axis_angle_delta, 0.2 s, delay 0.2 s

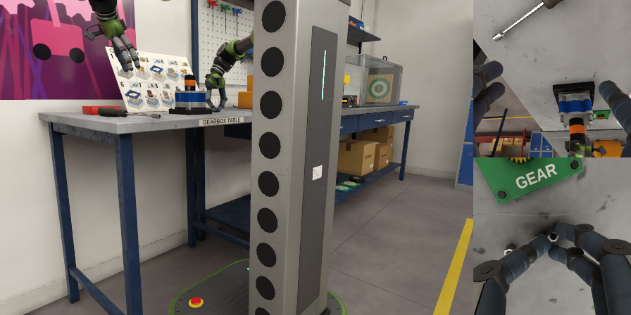R 440 -233 868, 4 -13 -99, -24 -96 12, 0, tips 0 -10 145, 12 12 148, -12 2 144. L 400 188 1012, -10 -36 -93, 97 -26 0, 96, tips 0 57 146, 12 -56 146, -12 -56 146. Base. Camera -528 671 918, 67 -72 -20, -73 -68 1

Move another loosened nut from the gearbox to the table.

right position: 0.0 0.0 0.0; gripper: 1.8; thumb: 0.0 -1.0 0.1; index: 0.0 0.6 -0.1; middle: 0.0 1.3 0.2
left position: 0.0 0.0 0.0; gripper: 9.6; thumb: 0.0 0.0 0.0; index: 0.0 0.0 0.0; middle: 0.0 0.0 0.0
base: 0.0 0.0 0.0
